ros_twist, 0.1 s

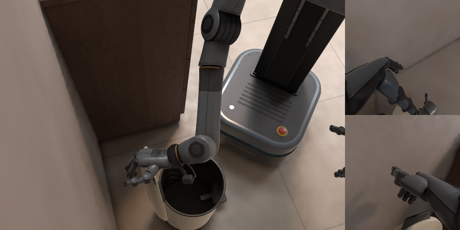R 714 -238 619, 57 -19 -80, 11 -95 30, 0, tips 84 77 74, 24 55 125, 6 55 124, -13 56 121. L 400 224 742, 54 -83 10, -84 -54 7, 96, tips 17 13 122, 29 -106 124, 6 -107 125, -18 -107 121. Camera 935 -24 1635, -41 -20 -89, -48 88 2

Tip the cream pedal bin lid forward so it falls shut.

right_twist: {linear: {x: -0.081, y: 0.076, z: -0.069}, angular: {x: -0.11, y: 0.12, z: 0.08}}
right_gripper: {position: 0.000}
right_thumb: {thumb_x: 0.000, thumb_y: 0.000, thumb_z: 0.000}
right_index: {index_x: 0.000, index_y: 0.000, index_z: 0.000}
right_middle: {middle_x: 0.000, middle_y: 0.000, middle_z: 0.000}
right_ring: {ring_x: 0.000, ring_y: 0.000, ring_z: 0.000}
left_twist: {linear: {x: 0.000, y: 0.000, z: 0.000}, angular: {x: 0.00, y: 0.00, z: 0.00}}
left_gripper: {position: 0.096}
left_thumb: {thumb_x: 0.000, thumb_y: 0.000, thumb_z: 0.000}
left_index: {index_x: 0.000, index_y: 0.000, index_z: 0.000}
left_middle: {middle_x: 0.000, middle_y: 0.000, middle_z: 0.000}
left_ring: {ring_x: 0.000, ring_y: 0.000, ring_z: 0.000}
